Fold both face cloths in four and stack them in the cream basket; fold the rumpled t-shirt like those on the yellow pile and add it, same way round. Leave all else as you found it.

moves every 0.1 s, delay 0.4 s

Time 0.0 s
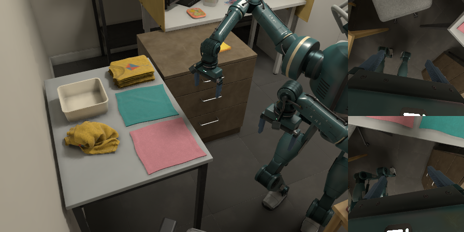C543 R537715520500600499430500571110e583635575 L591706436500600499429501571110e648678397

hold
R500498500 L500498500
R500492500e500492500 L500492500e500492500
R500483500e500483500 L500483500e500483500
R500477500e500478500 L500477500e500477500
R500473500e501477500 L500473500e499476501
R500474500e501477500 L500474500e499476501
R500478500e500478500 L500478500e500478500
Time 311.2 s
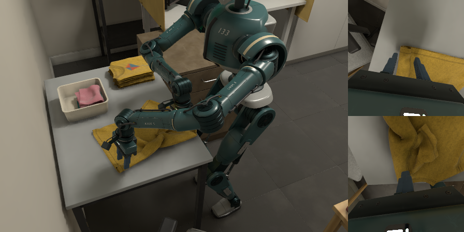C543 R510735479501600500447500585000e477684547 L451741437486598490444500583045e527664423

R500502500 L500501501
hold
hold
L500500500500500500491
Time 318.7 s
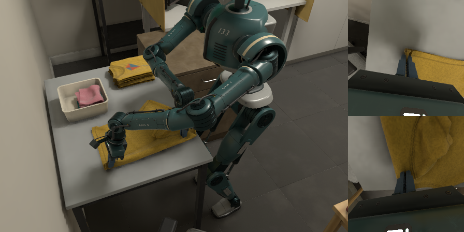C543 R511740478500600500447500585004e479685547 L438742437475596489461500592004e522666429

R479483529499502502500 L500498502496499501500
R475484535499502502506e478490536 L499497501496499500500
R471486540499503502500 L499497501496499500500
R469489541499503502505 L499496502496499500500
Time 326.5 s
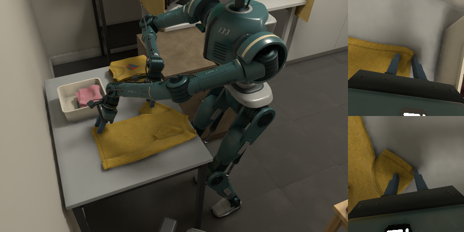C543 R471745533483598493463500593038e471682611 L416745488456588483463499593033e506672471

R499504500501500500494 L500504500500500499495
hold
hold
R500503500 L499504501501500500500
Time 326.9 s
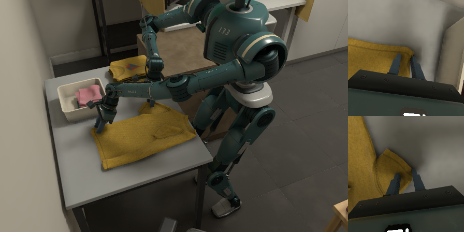C543 R471745533484598493463501593032e471682612 L415745488456588483463499593027e506673471

R500503500501501500493 L499504501501500500494
R499504500
R499504501
hold
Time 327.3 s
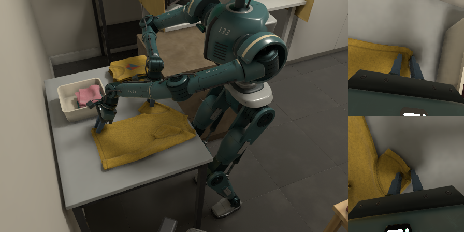C543 R471745533484598493462501593026e471682611 L415745488456588482463500593022e506673472

R499504501501500501493 L500505501501500500494
hold
R499504501
hold
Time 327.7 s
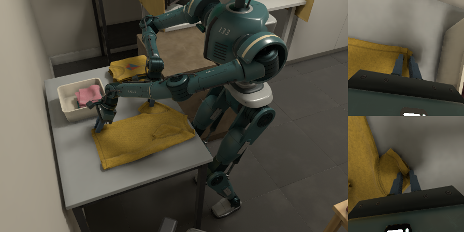C543 R472745533484598493463501593019e471682611 L415745488456588482463500593016e506673472

R499504501500500500496 L501505501500500499497
L501505501500500499497
R500504501501500499497
hold
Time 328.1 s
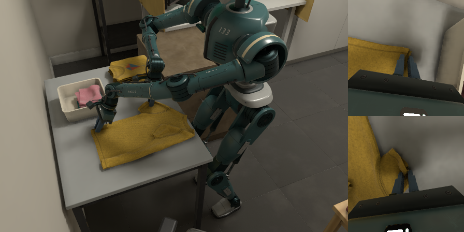C543 R472745532483598493463500593012e471682610 L415745488456588483462499593011e506673472

L500505501501500500495
R500504500
L501505500
hold
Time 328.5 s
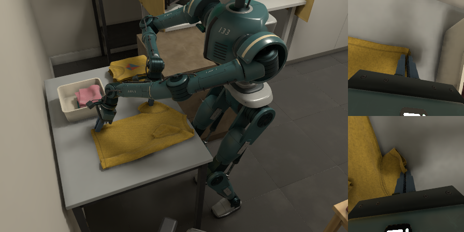C543 R472745532484598493463500593003e471682610 L415745488456588482462500593007e506673472

hold
hold
hold
hold
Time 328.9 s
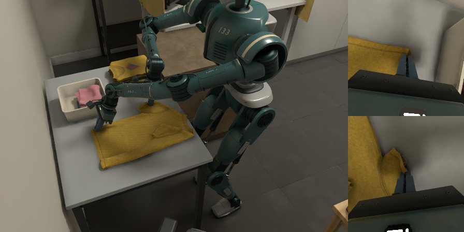C543 R472745532484598493463500593003e471682610 L415745488455588483462499593004e506673472

hold
R500503500
hold
R500504500
hold
R500504500500500500500
hold
hold
hold
L500506500
hold
L501505500
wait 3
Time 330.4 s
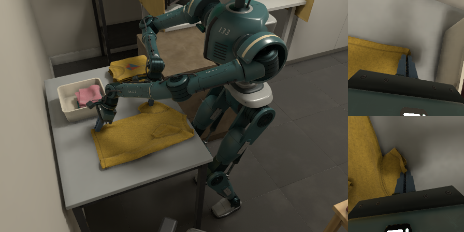C543 R472745532483598493463500593003e471682610 L415745488455588483462499593004e506673472

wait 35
R500498500501500500500 L501503500502501499500
R501492499 L501500499504502500500
R501483497501501501500 L501495499506504501500
R503478495502501501500 L501491498507504502500
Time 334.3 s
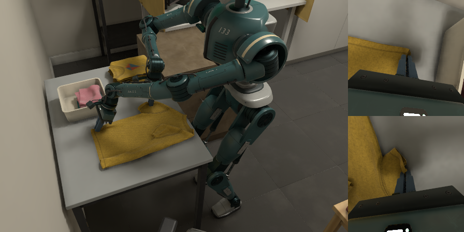C543 R472745532483598493463500593003e471682610 L415745488455588483462499593004e506673472

R504477493 L500489498507504503500
R504479492502500500500 L500489498508505503500
R504481492502500500500 L501490497508505503500
R504484491502500501500 L502491497508504503500
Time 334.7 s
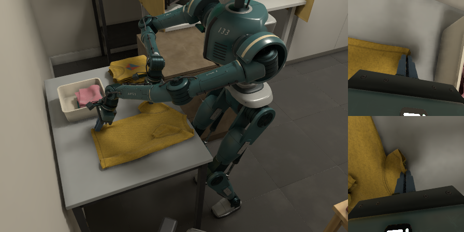C543 R472740531483598495463498593003e470681609 L415743488454588490466493594004e506673467

R505486489502500502500 L502493497508504502500
R506486487502501502500 L502493496508504502500
R507486485502501502500 L502493494507504502500
R507487483502500502500e494494473 L503493493507504502500
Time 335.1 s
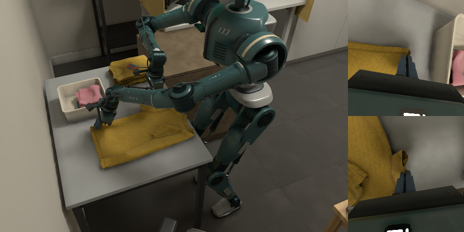C543 R474730527482598498463495593003e467679602 L416739487450586504474480594004e509672454

R508488482502500501500e493488471 L503494492508504502500
R509489480502501501500e493484470 L503494492508504502500
R509491479502501502500e495482468 L504495491508504502500
R509493480502500502500e497481468 L504496491508504503500
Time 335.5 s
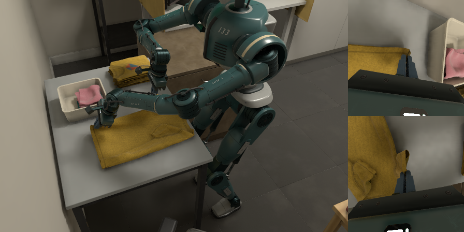C543 R477725522480598501464492593003e465678595 L417736485448584515479470593004e511672448

R509495480502500502500e498481470 L504498491508504503500
R508497480502501502500e500483471 L504499492507504502500
R509500480501501502500e503490472 L504500491507503502500
R509503480501500502500 L503500490506503502500
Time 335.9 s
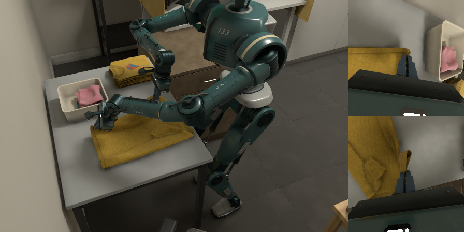C543 R481721513477597504465488593003e462672582 L418733481447580528485459590004e515674442

R509505480501500502500 L504502490506503502500
R510506479501500502500e509496471 L504501491506503502500
R510508479501500503500e508490472 L504502491506503502500
R509509480501501503500e510494473 L504502491506503502500
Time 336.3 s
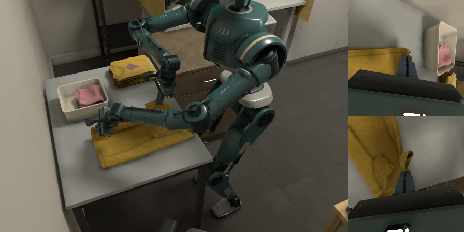C543 R485720504474596507466485593003e463666566 L420733477446574540492449585004e521678436

R508511482501501502500 L504503492506503501500
R507511484501500502500 L503503493506502502500
R507513486 L503504494505502501500
R507514487500500501500 L503505494504502501500
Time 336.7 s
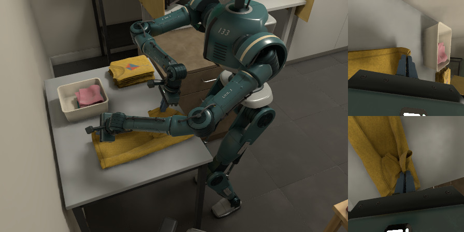C543 R488723496471595509467482593003e465664557 L421733473446570548497442581004e523681435

R506517488499500501500 L502507495503502501500
R505519489499500501500 L502508497503501501500
R504517492 L502507498503501500500
R503511495 L501505498
